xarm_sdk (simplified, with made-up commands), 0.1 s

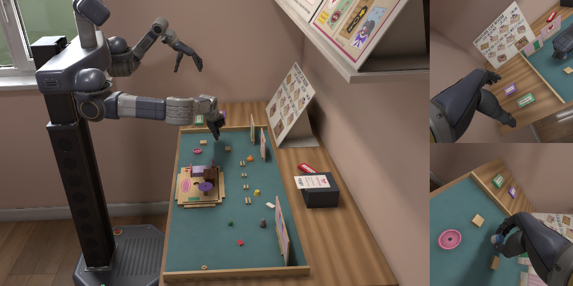R 487 93 870, 21 -1 -98, 1 100 -1, 18, tips 15 30 125, 24 63 125, 6 63 126, -10 42 57, -22 41 52. L 367 369 1090, 0 0 -100, -100 0 0, 96, tips 15 12 123, 21 -106 124, 4 -106 125, -13 -107 122, -28 -104 102. Base. Camera 479 -1437 1697, 0 87 -49, 100 -2 -4
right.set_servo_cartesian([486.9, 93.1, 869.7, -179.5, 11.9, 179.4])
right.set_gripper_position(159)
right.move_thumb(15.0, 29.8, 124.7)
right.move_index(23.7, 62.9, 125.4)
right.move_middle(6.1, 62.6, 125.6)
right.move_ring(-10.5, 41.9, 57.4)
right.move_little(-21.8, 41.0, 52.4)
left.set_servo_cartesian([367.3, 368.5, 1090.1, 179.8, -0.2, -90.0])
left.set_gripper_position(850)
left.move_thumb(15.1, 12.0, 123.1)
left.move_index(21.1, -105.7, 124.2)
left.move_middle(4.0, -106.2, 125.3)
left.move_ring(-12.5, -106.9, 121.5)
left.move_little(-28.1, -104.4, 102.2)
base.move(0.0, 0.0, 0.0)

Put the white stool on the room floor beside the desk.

right.set_servo_cartesian([473.5, 50.6, 874.0, -178.0, 11.1, 179.7])
right.set_gripper_position(27)
right.move_thumb(15.2, 37.2, 123.1)
right.move_index(23.1, 59.3, 124.4)
right.move_middle(5.7, 58.8, 124.0)
right.move_ring(-10.7, 42.1, 57.2)
right.move_little(-21.5, 41.0, 52.2)
left.set_servo_cartesian([367.1, 368.1, 1090.3, 179.9, -0.1, -90.0])
base.move(-0.1, 0.1, 0.0)
